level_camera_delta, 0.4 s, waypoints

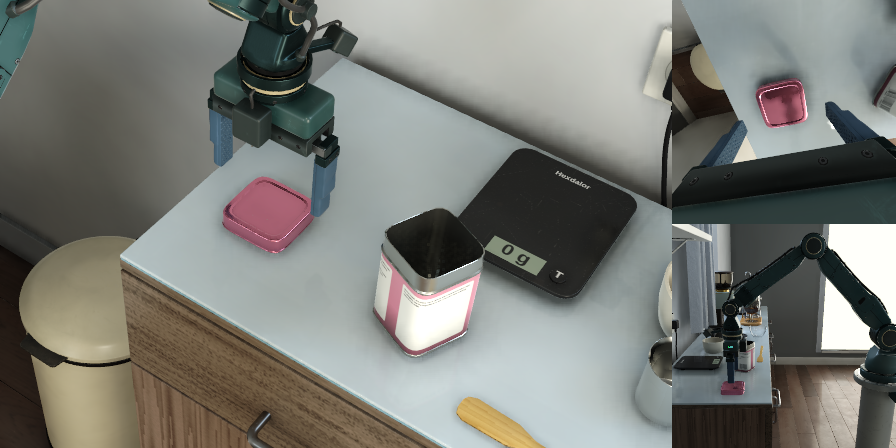R -15 786 819, 0 100 0, 83 0 -55, 110. Camera 850, 5 72 69, 100 -7 0

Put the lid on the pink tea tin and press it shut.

R499507503500500500500
